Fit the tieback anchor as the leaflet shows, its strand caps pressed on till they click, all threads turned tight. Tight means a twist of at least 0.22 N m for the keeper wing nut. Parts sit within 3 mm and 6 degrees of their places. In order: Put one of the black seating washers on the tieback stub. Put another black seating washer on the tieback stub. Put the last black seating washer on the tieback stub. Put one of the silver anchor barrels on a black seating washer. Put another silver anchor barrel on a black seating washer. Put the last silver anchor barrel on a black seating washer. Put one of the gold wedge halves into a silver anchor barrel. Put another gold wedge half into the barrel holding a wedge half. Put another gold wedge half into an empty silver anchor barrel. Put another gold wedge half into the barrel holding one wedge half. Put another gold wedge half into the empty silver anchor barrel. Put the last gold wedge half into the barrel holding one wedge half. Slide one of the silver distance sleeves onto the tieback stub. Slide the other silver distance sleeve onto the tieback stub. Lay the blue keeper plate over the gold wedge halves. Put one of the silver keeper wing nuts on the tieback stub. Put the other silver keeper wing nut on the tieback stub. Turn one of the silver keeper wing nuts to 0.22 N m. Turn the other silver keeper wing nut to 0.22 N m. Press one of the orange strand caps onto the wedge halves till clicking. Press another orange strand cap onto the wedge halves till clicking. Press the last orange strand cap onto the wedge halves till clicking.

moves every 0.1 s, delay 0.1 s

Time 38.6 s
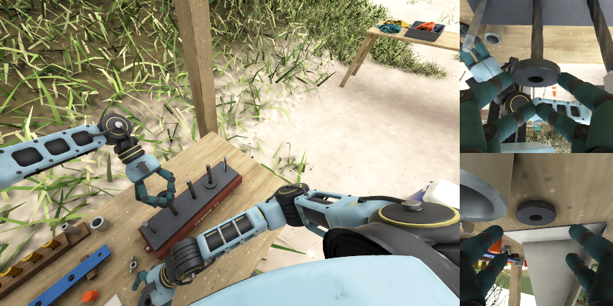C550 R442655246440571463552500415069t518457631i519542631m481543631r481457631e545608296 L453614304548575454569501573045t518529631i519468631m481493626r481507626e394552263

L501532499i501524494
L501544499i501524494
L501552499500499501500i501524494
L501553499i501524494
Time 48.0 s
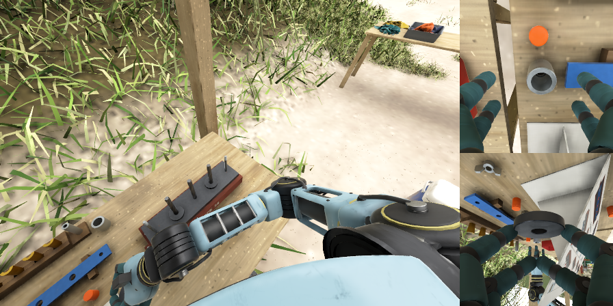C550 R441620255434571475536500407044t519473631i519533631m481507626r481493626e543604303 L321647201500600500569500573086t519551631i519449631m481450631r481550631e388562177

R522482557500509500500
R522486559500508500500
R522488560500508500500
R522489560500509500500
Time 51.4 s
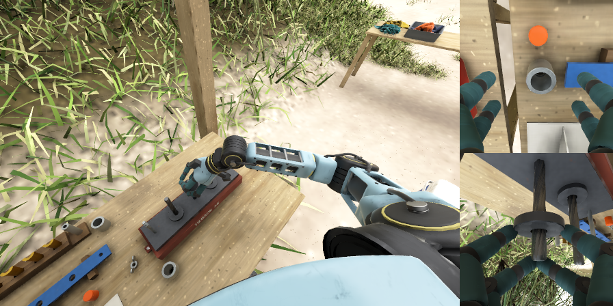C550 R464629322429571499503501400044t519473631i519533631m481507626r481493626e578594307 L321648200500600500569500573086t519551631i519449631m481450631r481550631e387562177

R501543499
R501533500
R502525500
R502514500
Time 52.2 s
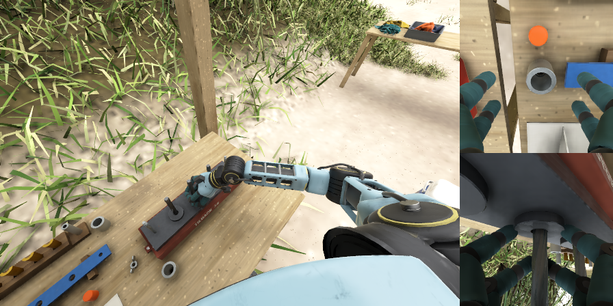C550 R464646322430571499503502400044t519473631i519533631m481507626r481493626e577598304 L321647200500600500569500573086t519551631i519449631m481450631r481550631e387562177

Rt500507498i500488498m500499500r500501500 L505507501t500488500i500512500m500511500r500489500
Rt500501500i500501500m500499500r500499500 L508516501
Rt500498500i500502500m500502500r500498500 L508523501t500489500i500512500m500511500r500489500
Rt500496500i500504500m500504500r500496500 L505525501t500488500i500512500m500511500r500489500
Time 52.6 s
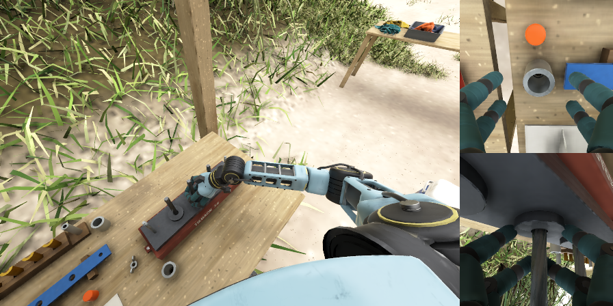C550 R464645322430571499503502400048t519472631i519536631m481507626r481492626e576598304 L322652201500600500569500573064t519540631i519460631m481459631r481541631e387563178

Rt500489500i500509500m500519503r500482503 L503521500t500488500i500512500m500511500r500488500
R501496500t500486500i500515500m500528505r500473505 L501515499t500488500i500512500m500511500r500488500e494498511
R501479500t500491500i500509500m500526504r500474504 L501507499500499501500t500488500i500512500m500512500r500488500e495497507
R502458499i500501499m500518502r500482502 Lt500488500i500512500m500513500r500487500e497496504
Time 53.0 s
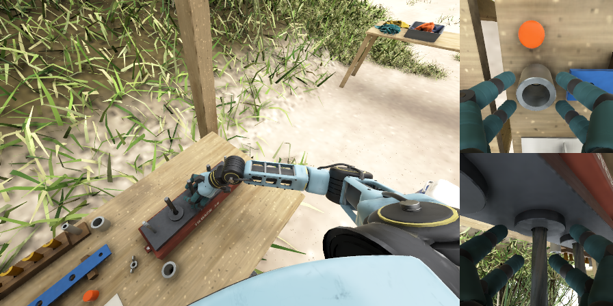C550 R464644322430571499503502400072t519459631i519547631m481531630r481469630e577597305 L323658201500600500569500573035t519525631i519473631m481472632r481527632e385563181

R502437499500500496500i500494500m500510501r500490501 Li500512500m500513500r500487500
R505426499500500491500 Lt500499499i500501499m500502499r500498499
R521428498500500481500m500503500 Lt500494497i500509496m500509496r500492496
R541437498500499473500 Lt500488495i500517493m500518492r500483493
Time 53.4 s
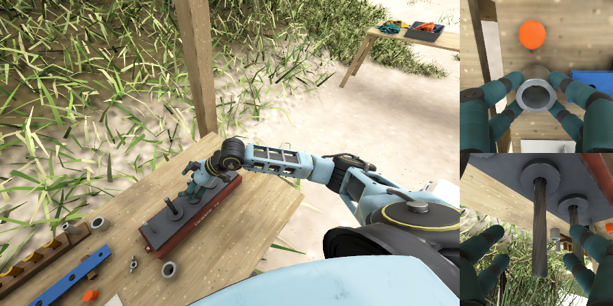C550 R466622322436577499503501400067t519458631i519542631m481540631r481460631e576590311 L322659201500600500568500573024t519520631i519479631m481479631r481521631e384562181

R559447498501499468500r500499500 Lt500485494i500521491m500522491r500479491
R569453498501499466500 Li500520492m500520492
R571457498500500465500e501458518 L502496499
R569460498500500466500e502452517 L502492500t499488495e500497500
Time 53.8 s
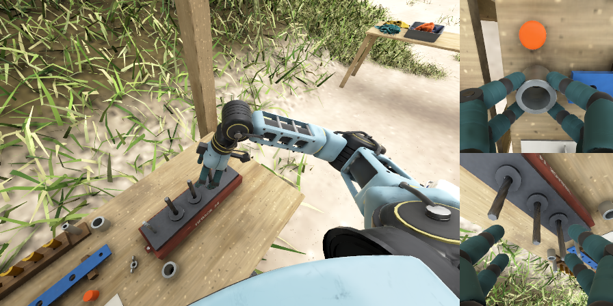C550 R487605321469595500504501400067t519458631i519541631m481541631r481459631e577577318 L323659201500600500568500573021t519518630i519481630m481481630r481519630e385562181

R559466498500500470500e504451513 L504477502501496500500e504492489
R547473498500500476500e505455509 L508462507501492500500e511491480
R531483499500500484500e502470505 L521457522500487500500e516491474
R517491499 L536460540500483500500t499487495i500521491m500521491r500480491e514492478
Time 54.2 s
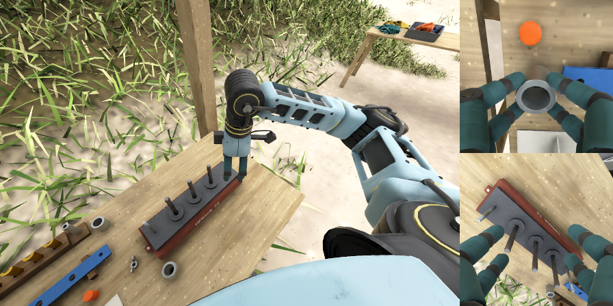C550 R504595321497600501504501400067t519458631i519541631m481541631r481459631e580562321 L325650204500600500562500578021t519518630i519481630m481480630r481519630e388559175

L547467554500480501500t499485494i500524490m500524489r500477490e512493483
L553472560500479500500t499483493i500527488m500527487r500474488e507493490
L555475562500479500500t499482492i500528486m500528486r500473487e502496497
L556477562500479499500e496499505
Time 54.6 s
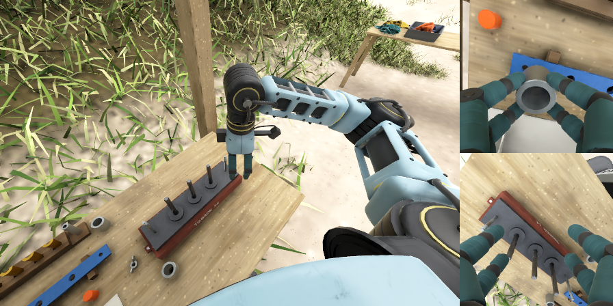C550 R505594321500600500504500400067t519458631i519541631m481541631r481459631e579561322 L341639223499600500542501591020t519517630i519481630m481481630r481518630e391557171

L556477562501479499500
L556477562501479499500
L557477562501479499500
L558477562500479499500
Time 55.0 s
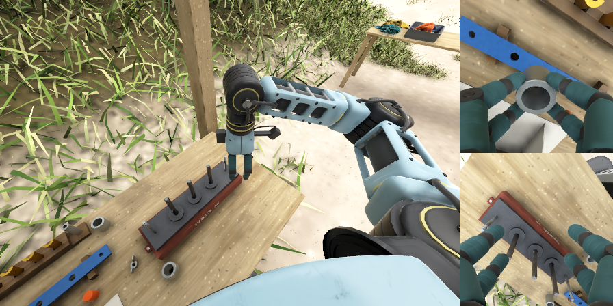C550 R505595321500600500504500400067t519458631i519541631m481541631r481459631e579561322 L359632244499600500519501598020t519517630i519481630m481481630r481518630e387556175

L560477560500479499500
L562477557501480499500
L565477553501480499500
L568476549501479499500
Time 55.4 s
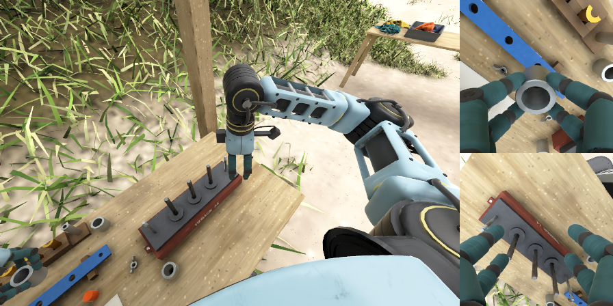C550 R505595320500600500504500400067t519458631i519541631m481541631r481459631e579561321 L379625263499600500495500600020t519517630i519481630m481481630r481518630e380554188

L571476545500479499500
Re501500500 L573477543500479499500e487489562
L574477541500479499500e491486568
L574476539500479500500e497482573
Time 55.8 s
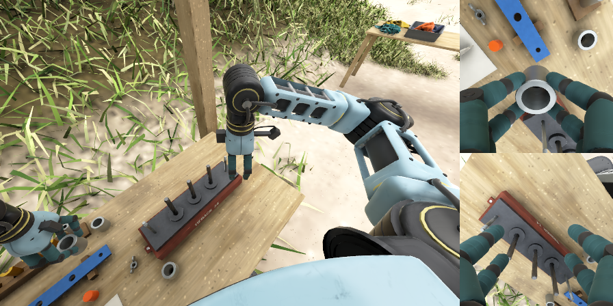C550 R505595320500600500504500400067t519458631i519541631m481541631r481459631e579561321 L402617278499600500470500595020t519517630i519481630m481481630r481518630e375551208

L574476538500479500500e504482576
L574476538500479499500e513482579
L575477538501479499500e521481578
L575477538501480499500
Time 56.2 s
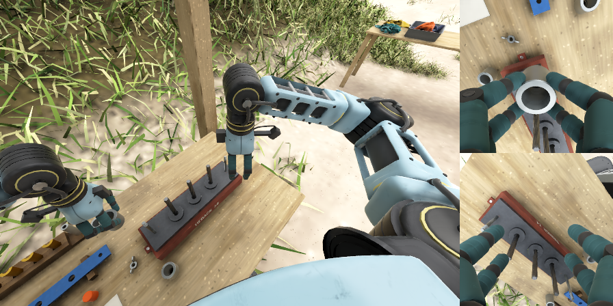C550 R505595320500600500504500400067t519458631i519541631m481541631r481459631e578561321 L426610292499600499448500585020t519517630i519481630m481481630r481518630e378545234

L572479536501480499500
L565482533500482499500
L548494524500485499500
L530506514500489499500
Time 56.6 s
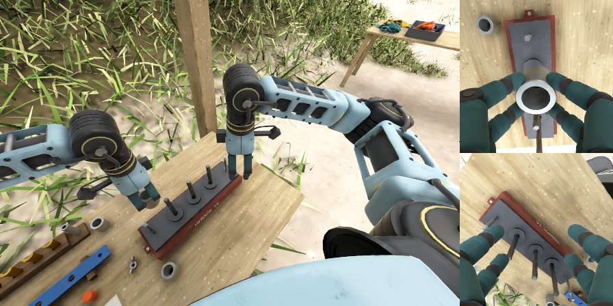C550 R505594320500600500504500400067t519458631i519541631m481541631r481459631e578560321 L448604303499600499431500572020t519517630i519481630m481481630r481518630e389541255

L514510506
hold
hold
L500499499501500500500
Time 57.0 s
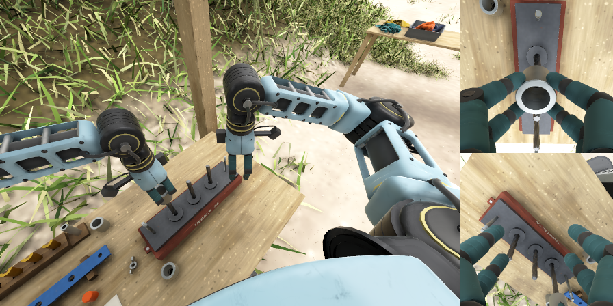C550 R505594320500600500504500400067t519458631i519541631m481541631r481459631e578560321 L451607305500600499427501568020t519517630i519481630m481481630r481518630e392542258

hold
hold
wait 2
R499500498 Lt499483493i501528486m501528486r501473487
L499498499
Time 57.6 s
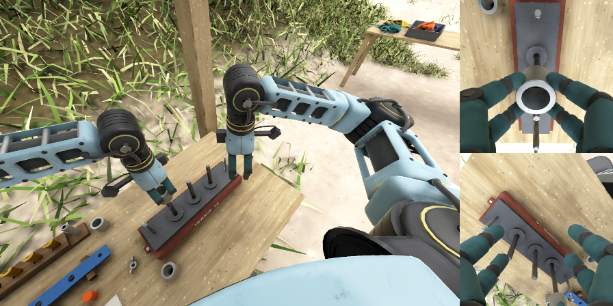C550 R505594320500600500504500400067t519458631i519541631m481541631r481459631e578561321 L451607305500600500427500568020t519517630i519481630m481481630r481518630e391542258

hold
hold
hold
L500502499500500501500
